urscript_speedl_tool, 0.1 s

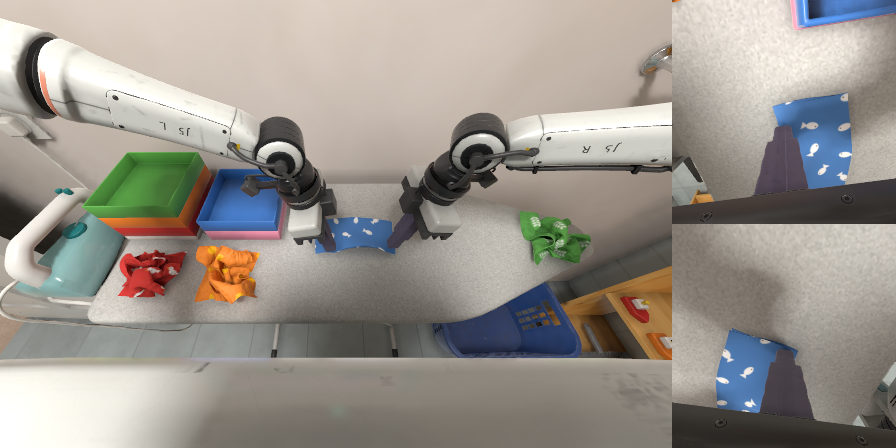R 130 434 255, -21 98 0, 11 2 -99, 0. L -15 435 248, 22 97 0, 0 0 100, 0. Base. Head 0 55. Camera 1345, 0 82 57, 100 0 0

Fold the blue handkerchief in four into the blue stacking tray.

speedl(in_tool([-0.003, -0.005, -0.035, -0.09, 0.08, -0.58]), a=5) # right
rq_move(225) # right
speedl(in_tool([-0.012, 0.006, -0.032, -0.01, -0.12, 0.00]), a=5) # left
rq_move(225) # left
set_base([0.000, 0.000, 0.00])
set_head([0.00, 0.00])
